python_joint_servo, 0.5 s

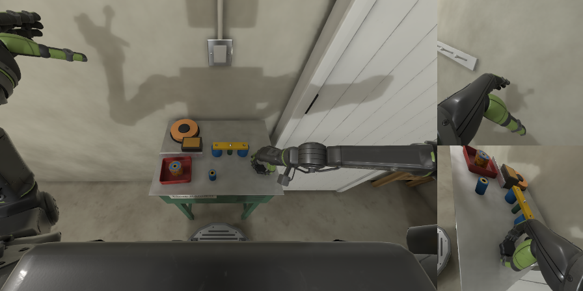R joints 90 64 -123 129 -138 33 -138, 365 -170 25, -1 0 -100, 69 72 -1, 35, tips 15 19 125, 24 69 126, 6 69 126, -10 40 66, -22 39 59. L joints 29 46 18 140 30 -81 85, 461 345 443, 88 -38 -30, -48 -77 -43, 96, tips 15 12 123, 21 -106 124, 4 -106 125, -13 -107 122, -28 -104 102. Torso joints 464. Base. Head 0 54. Camera 95 0 563, 58 0 -81, 0 -100 0
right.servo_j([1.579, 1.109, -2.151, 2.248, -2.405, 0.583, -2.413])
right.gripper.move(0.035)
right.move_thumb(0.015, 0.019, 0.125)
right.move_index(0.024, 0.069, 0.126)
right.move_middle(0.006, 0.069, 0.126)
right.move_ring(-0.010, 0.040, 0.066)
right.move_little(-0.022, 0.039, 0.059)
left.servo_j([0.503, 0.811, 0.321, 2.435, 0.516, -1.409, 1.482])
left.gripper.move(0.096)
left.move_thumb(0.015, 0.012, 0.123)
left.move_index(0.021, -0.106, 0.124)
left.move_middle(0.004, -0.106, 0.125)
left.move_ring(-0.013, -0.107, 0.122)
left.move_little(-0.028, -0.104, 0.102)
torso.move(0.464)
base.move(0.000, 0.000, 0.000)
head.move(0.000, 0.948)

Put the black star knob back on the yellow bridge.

right.servo_j([1.739, 1.147, -2.143, 2.318, -2.193, 0.652, -2.517])
right.gripper.move(0.015)
right.move_thumb(0.020, 0.064, 0.106)
right.move_index(0.021, 0.045, 0.117)
right.move_middle(0.005, 0.047, 0.116)
right.move_ring(-0.010, 0.040, 0.061)
right.move_little(-0.020, 0.040, 0.054)
